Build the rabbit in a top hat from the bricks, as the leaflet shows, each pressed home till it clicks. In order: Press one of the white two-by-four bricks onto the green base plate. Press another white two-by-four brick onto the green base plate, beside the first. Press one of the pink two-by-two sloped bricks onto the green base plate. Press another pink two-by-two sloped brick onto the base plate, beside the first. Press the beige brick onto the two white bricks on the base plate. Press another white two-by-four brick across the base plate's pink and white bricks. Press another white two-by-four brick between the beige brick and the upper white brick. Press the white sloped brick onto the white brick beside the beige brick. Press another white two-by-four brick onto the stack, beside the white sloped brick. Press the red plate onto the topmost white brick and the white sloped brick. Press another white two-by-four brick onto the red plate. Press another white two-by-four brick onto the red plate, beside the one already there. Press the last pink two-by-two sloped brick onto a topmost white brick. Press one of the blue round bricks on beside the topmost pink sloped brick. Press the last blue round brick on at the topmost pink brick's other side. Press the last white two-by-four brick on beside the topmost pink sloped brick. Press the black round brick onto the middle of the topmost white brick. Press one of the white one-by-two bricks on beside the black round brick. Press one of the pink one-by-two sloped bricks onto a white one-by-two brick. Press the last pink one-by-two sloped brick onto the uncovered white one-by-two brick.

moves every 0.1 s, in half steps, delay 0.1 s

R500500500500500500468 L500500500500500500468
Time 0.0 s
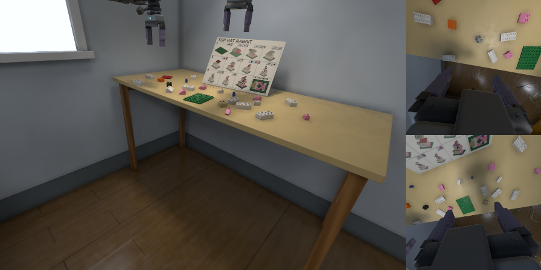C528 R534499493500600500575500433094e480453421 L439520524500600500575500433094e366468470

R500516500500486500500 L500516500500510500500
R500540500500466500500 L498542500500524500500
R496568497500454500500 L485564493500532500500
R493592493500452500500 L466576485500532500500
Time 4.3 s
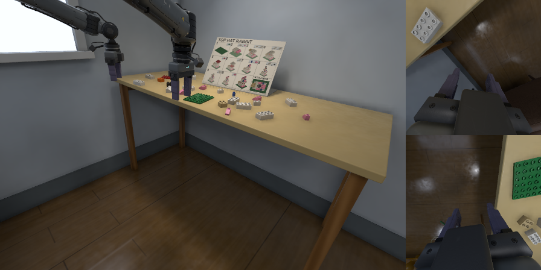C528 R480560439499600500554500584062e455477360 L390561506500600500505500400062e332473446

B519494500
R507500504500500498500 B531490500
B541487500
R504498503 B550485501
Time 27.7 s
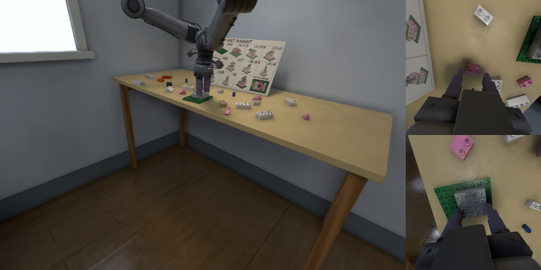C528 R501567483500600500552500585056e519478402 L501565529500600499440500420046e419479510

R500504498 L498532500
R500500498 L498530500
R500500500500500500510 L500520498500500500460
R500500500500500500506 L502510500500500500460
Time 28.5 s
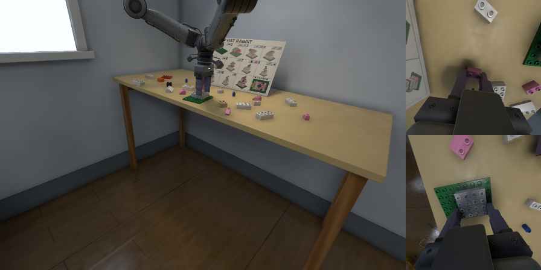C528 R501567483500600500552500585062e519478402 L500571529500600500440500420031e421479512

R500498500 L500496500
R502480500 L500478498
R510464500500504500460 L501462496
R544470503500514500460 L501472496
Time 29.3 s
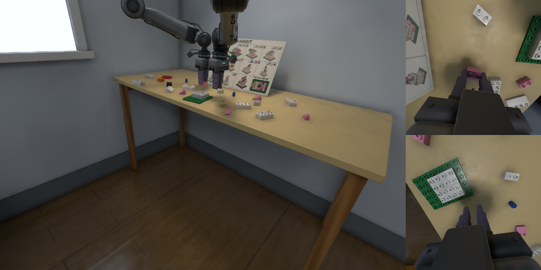C528 R521561485500600500572500570017e514478400 L501565528500600500441500419031e419479510

R626502514500552498500 L492472421500448500500
R626502512498552498500 L490480390502424500500
R626502514498552498500 L490490378502406500500
R621502517500552498500 L489496375500400500500
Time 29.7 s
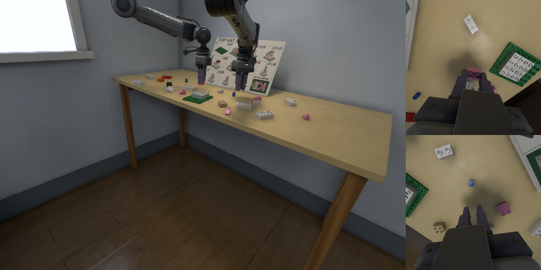C528 R549562488500600500593500536017e512479409 L499561510500600500483500401031e413480502

R610504512500550500500 L489500375498398500500
R578510508500544500500e521498545 L488502377500398502500
R546516505500532498500e512498529 L490504390500402502500
R518514502500518498500 L492510419500416500500
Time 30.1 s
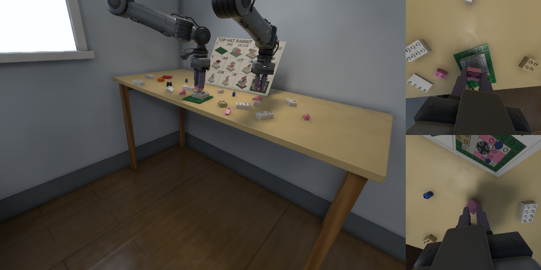C528 R570563490499600500600501501017e518479421 L496560482500600500558500418031e411479494

L494516452500434500500
L498512479500464500500
hold
L500500502500498500500
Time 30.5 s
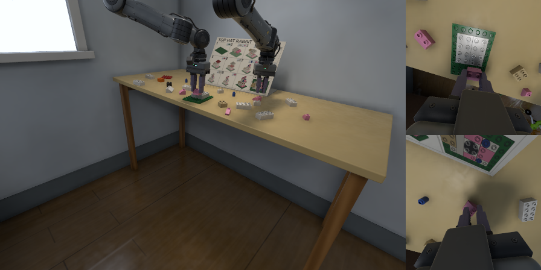C528 R571564490500600500600500496017e519479423 L495563473500600500585500448031e413478485

L500500502500500500500
hold
L500508498500500500500
L500516498
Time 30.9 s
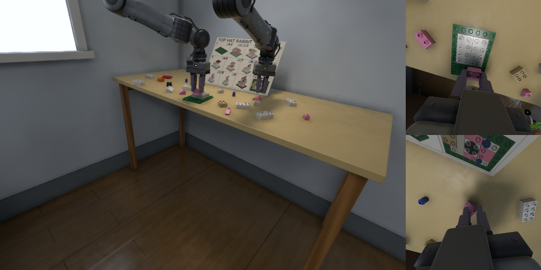C528 R571564490500600500600500496017e519479423 L495563473500600500585500448031e413478485

L502516500
L502516502
L502514502
L500512500
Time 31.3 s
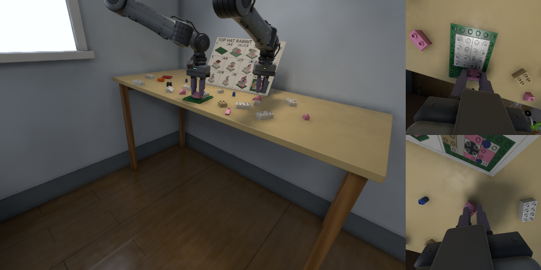C528 R571564490500600500600500496017e519479423 L495567473500600500585500448031e414478483

L500514500
L500518500
L500518500
L498524500
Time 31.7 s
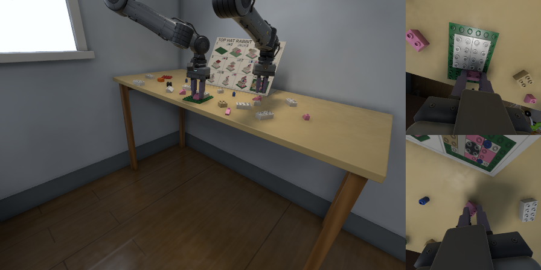C528 R571564490500600500600500496017e519479423 L495569473500600499586499448031e415478482

L498524502
hold
hold
R500510500 L498508502
R498520500 L498502502
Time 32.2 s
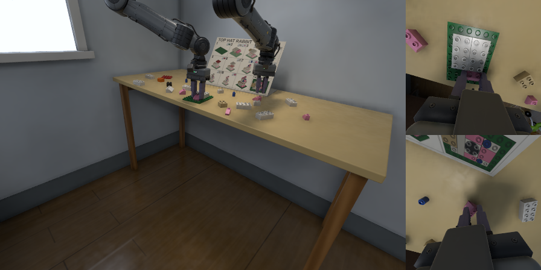C528 R571565490500600500600500496017e519479423 L495570473500600500586500448031e416478482

R498520500 L498500500
R500512500500500500482 L498500500500500500510
R500506500
hold
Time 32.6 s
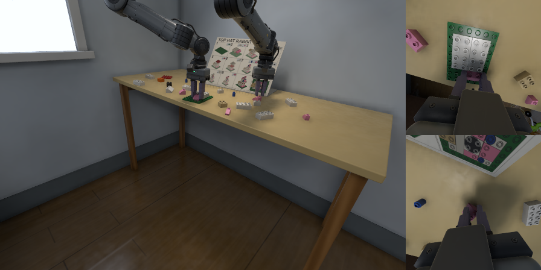C528 R571568490500600500600500496017e520479424 L495570473500600500586500448031e415478482

R500500500
hold
hold
R500496500 L500496502
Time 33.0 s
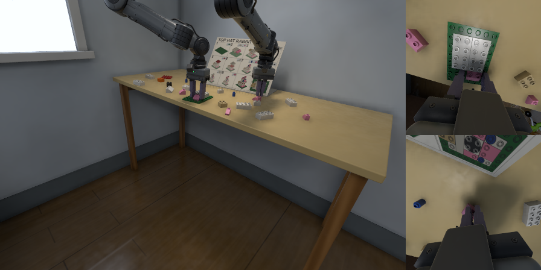C528 R571569490500600500600500496008e520479424 L495570473500600500586500448041e415478482

R498478500 L499478504
R488460498500496500500 L490460508500500500522
R456458493500480500500 L458468528
R422464490500460500500 L424486552
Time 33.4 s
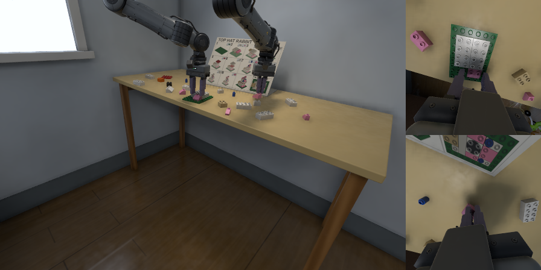C528 R570564490500600500600500497008e518479422 L494565474500600500586499448041e413478484

R391480486498442502500 L400498567
R375494483498428502500 L393500574500502500500
R373498482500424500500 L390502578
R371498482502424502500 L390504578502502500500
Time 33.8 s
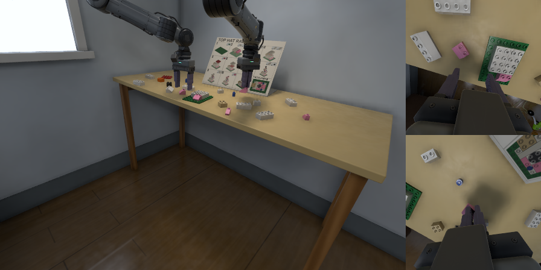C528 R548558487500600499592500538008e511479409 L475563488500600499585499448063e392475486

R371500482500422502500 L392504578502504500500
R373500484500422500500 L392504578
R373500484500422502500 L392504580
R371502482500424502500 L392504580500502500500
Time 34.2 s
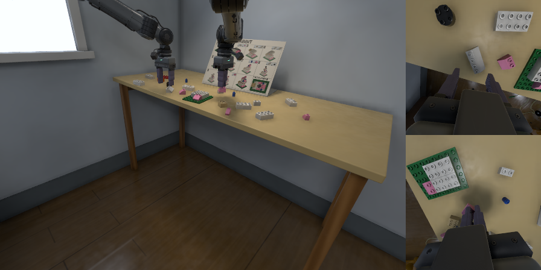C528 R519558484501600500555499583008e515477398 L450563506500600500584500446063e376466478

R377502485500424502500 L389502581
R389504483500426502500 L390502580
R418512489500436500500 L393502576502502502500
R452518494500450500500 L400502569
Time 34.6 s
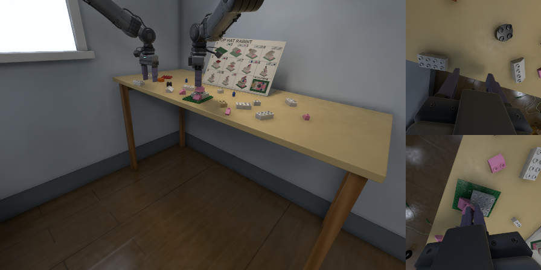C528 R492558480500600500500500600008e524477401 L426564523501600499583499445063e375461467

R480512498500474502500 L426502554500502500500
R494504499500492502500 L452502535
L478500516
L493500505
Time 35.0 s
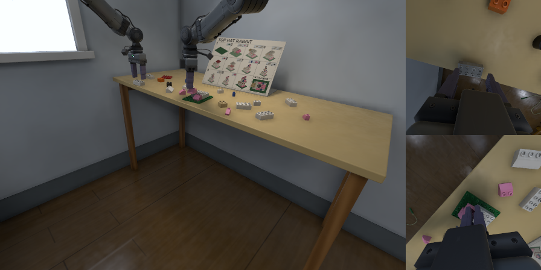C528 R485560479500600500476500597008e526477406 L409564536500600500583500444063e377463469

hold
hold
R498508502500502500500
R496516501
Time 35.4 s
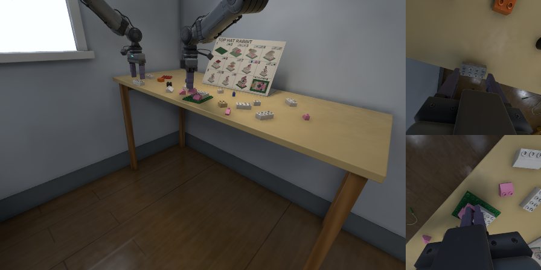C528 R485561479500600500476500597008e526477406 L408564536500600500583500444063e377463469

R498518502500502500500
R502516500
R502514498
R502512500
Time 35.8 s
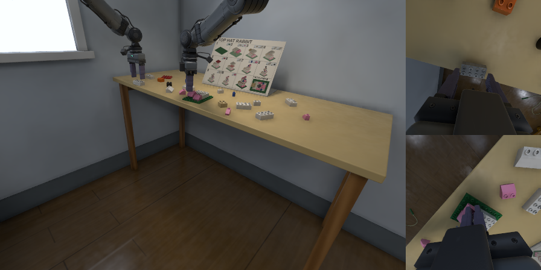C528 R485564479500600500478500597008e527477408 L408564536500600500583500444063e376463469

R502514500
R500516500
R500518498
R500520498
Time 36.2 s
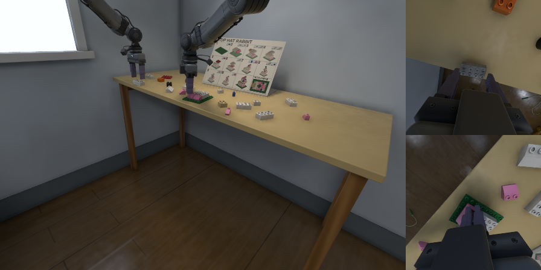C528 R485567479500600500478500597008e527477409 L408564536500600500583500444063e376463469

R500518498505500497500
R500518498507500495500
hold
hold
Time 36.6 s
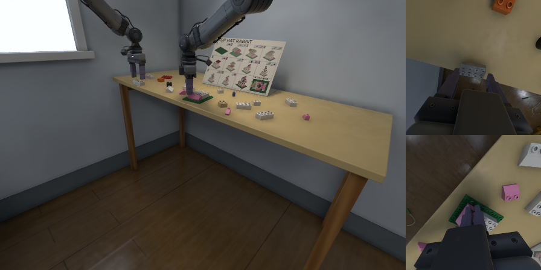C528 R485567479503600503478498597008e530477410 L408565536500600500583500444063e376463469

R500516500502500502500
hold
hold
R498508500497500504500
R500502500493500507510
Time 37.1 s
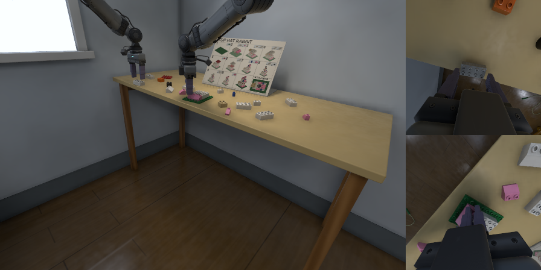C528 R485567479503600503478498597008e531477410 L408565536500600500583500444063e376463469

R500502500495500505506
hold
hold
R500502500
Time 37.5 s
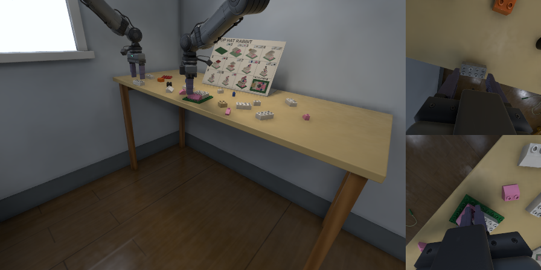C528 R485567479500600500478500597014e528477409 L408564536500600500583500444063e377463469

hold
R500500500
R500488500
R500478498500504500532
R507484493500524500500
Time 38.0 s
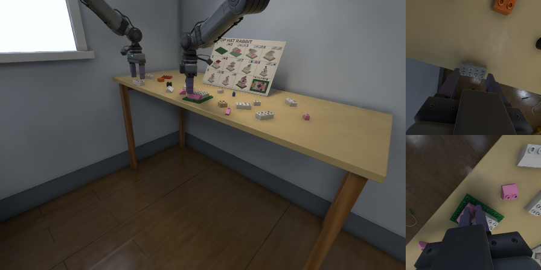C528 R485565479500600500478500598014e528477409 L408564536500600500583500444063e377463469

R516492491500548500500
R528494483500572500500
R537494479500588500500
R544496474500594500500
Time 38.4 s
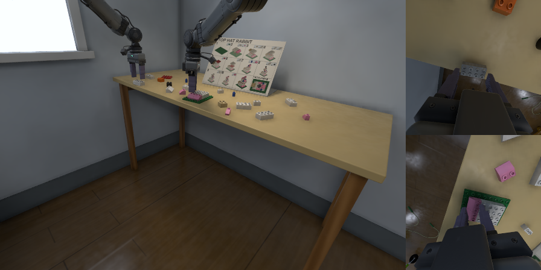C528 R490563476500600500521500598035e525477401 L408564536500600500583500444063e377463469

R549498471500594500500
R549500471500592498500
R549500471500592498500e454488454
R548500473500594500500e443488460
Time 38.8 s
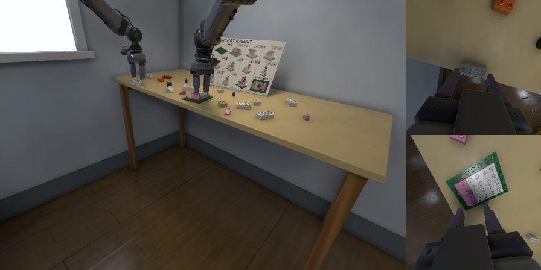C528 R500563470500600500581500559046e518474389 L408564536500600500583500444063e377463469

R547502471500594500500e441488470
R550504474500594498500
R548504473500594498500
R542504476500592500500
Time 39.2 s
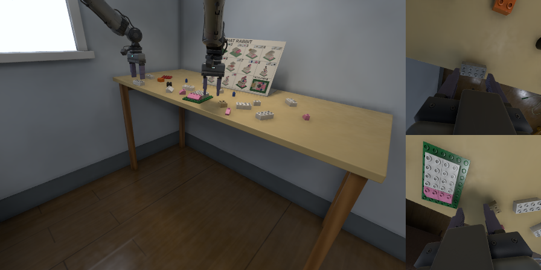C528 R511563463500600500599500488046e504472382 L408564536500600500583500444063e376463469

R535504479500592500500
R530504484498594498500
R525504487498590498500
R518502491500576500500
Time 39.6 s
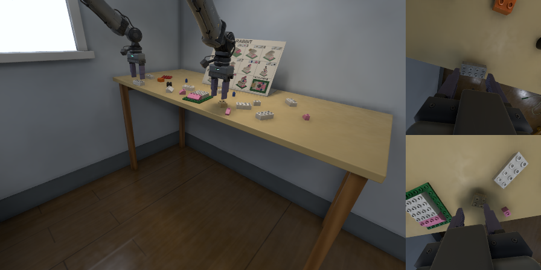C528 R519564459500600500566500425046e488470384 L408564536500600500583500444063e376463469

R511502494500558500500
R505500497500532498500
R500500498500510498500
hold
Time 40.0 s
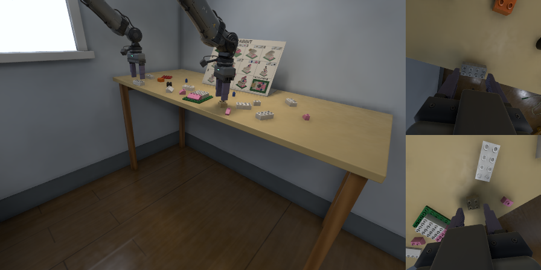C528 R521564458500600500535500406046e479469390 L408564536500600500583500444063e376463469

hold
hold
hold
R502518500
R502534500
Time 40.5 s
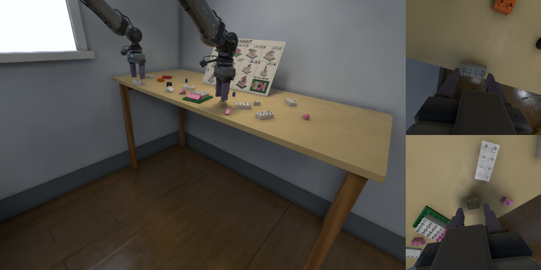C528 R521565457500600500535500406046e479469390 L408564536500600500583500444063e376463469

R500530502
R500520502500500500460
R500510500500500500460
R500502500500500500460
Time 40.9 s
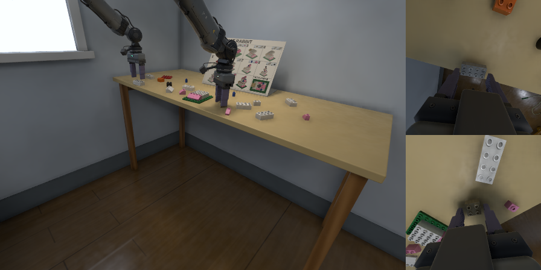C528 R521571458500600500535500406046e478470393 L408564536500600500583500444063e376463469

hold
R500500500500500500460
R500500500500500500469
R500496500
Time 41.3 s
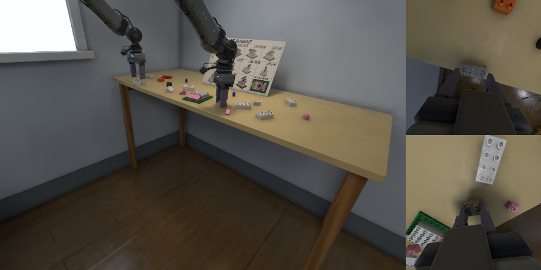C528 R521571458500600500535500406030e478470393 L408564536500600500583500444063e376463469

R498478500
R497458505500498500500
R484454527500486500500
R466460554500472500500
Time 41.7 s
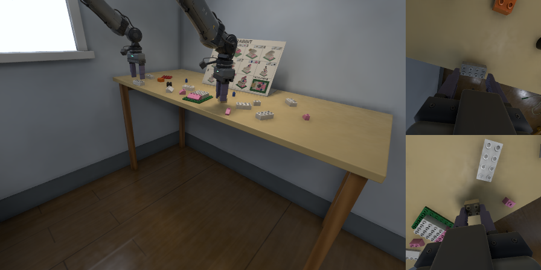C528 R520565459500600500537500407030e479469391 L408564536500600500583500444063e376463469

R451476580500460500500
R440492594500452502500
R437500597500448502500
R441502590500448500500
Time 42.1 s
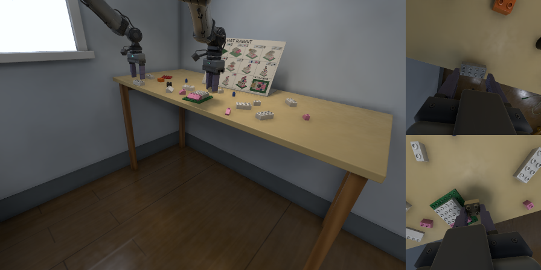C528 R509560477500600500565500424030e493475393 L408564536500600500583500444063e376463469

R456508566500454500500 L500500500
R471512541500466502500
R486508520500482502500
hold
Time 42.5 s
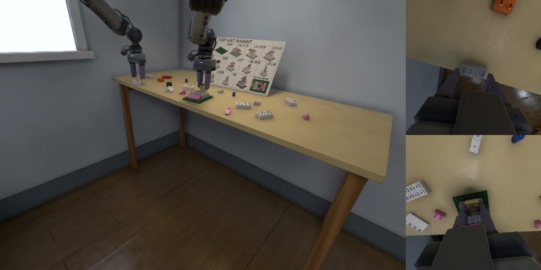C528 R501562490500600499585499447030e500478406 L408564536500600500583500444063e376463469

hold
hold
R502500502
R501502504
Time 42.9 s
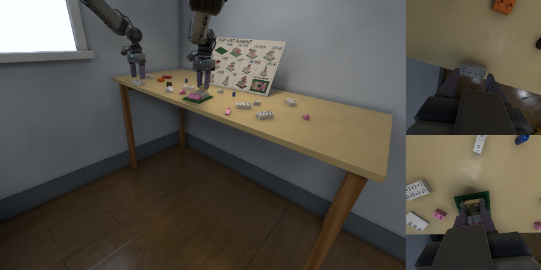C528 R501562490500600499585500448030e500479406 L408564536500600500583500444063e376463469

R501504504
R500506502
R500510500
R500514500
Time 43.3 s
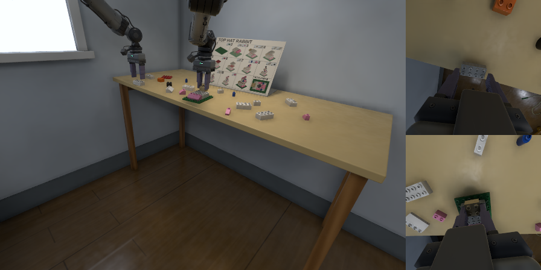C528 R501563491500600499585500448030e500479407 L408564536500600500583500444063e377463469

R500516500
R500516500
R500516498
hold
hold
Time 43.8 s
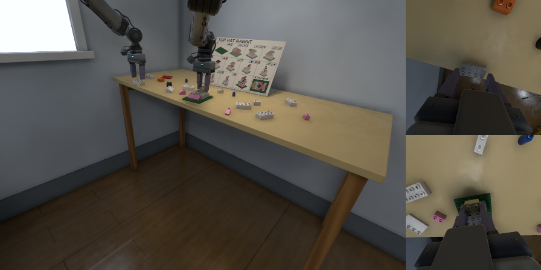C528 R501564491500600500585500448030e499478408 L408565536500600500583500444063e376463469

hold
R500508500 L500510502
R500502500 L500520502
R500500500 L500518500
R500500500500500500510 L500512500500500500460
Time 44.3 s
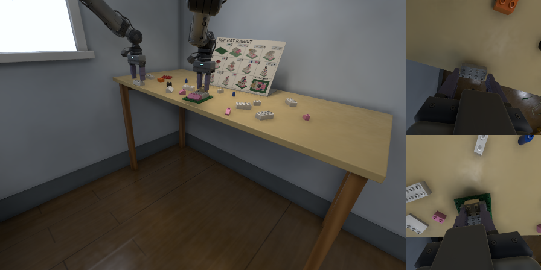C528 R501564491500600500585500448030e499479408 L408567536500600500583500444063e376464470

L500506500500500500460
L500502500500502500460
hold
L500500500500500500460
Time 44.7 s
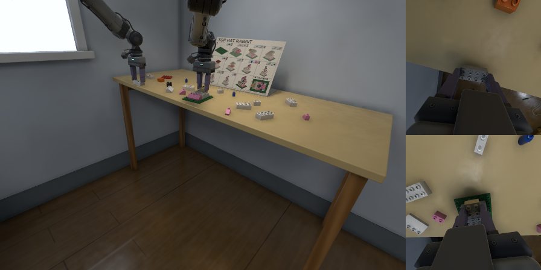C528 R501564491500600500585500448037e499479408 L408569536500600500582500443057e376464471

L500500500500500500490
R502496500 L500496500500500500490
R504478499 L502478498500500500490
R515460497500502500522 L510458492
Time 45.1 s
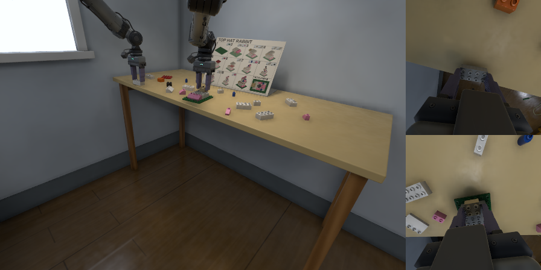C528 R501563491500600500585500448040e499479408 L408568536500600500582500443057e376464471

R555462493500510500500 L535454477
R596474489500518500500 L566462458500498500500
R621490486500528500500 L593476444
R630502486500534500500 L606486432500498500500
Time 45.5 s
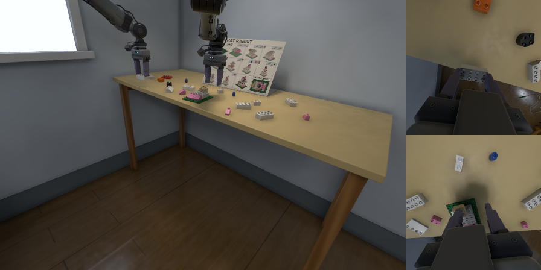C528 R516556489500600500579500439061e501478404 L419558529500600500583500444057e377461465

R630506486500536500500 L608490430
R633508486500536500500 L611492429
R633508486500536498500 L613492427500498498500
R633508486500536498500 L613490425
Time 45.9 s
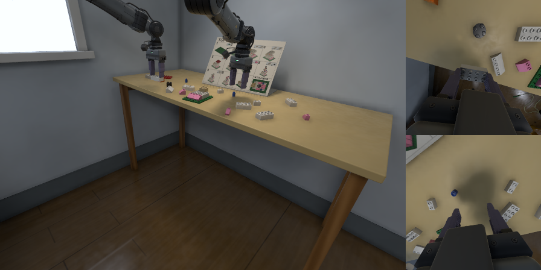C528 R546558485499600500560500420062e499479411 L443556513499600500583501445057e371461473

R632510484498536498500 L612490423498498500500
R634508485498536498500 L611492425
R634508485500536500500 L611492425
R631508486500536500500 L611492425498498500500
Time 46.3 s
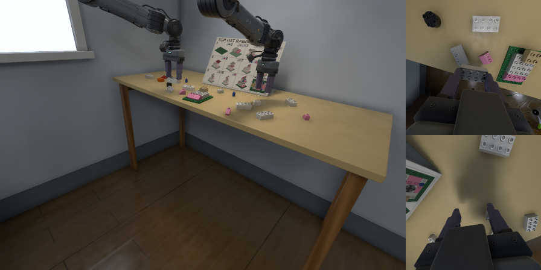C528 R575560481500600500535500406062e508480424 L467554497500600500584500446057e380471492

R625508487500536498500 L607494426
R617510485500536498500 L600498433
R586516489500530500500 L571508451
R552518494498522500500 L543514470
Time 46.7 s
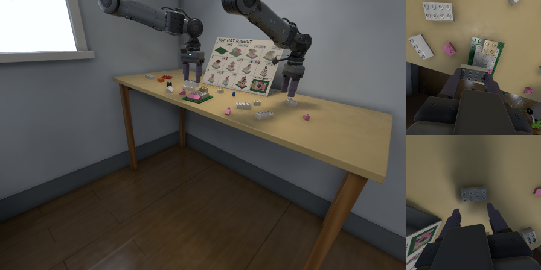C528 R602562478500600500508500400062e526476437 L490554482500600500585500447057e403479497

R519512498498512498500 L515512487500498500500
R502504500500504498500 L503504496
R498502500
hold
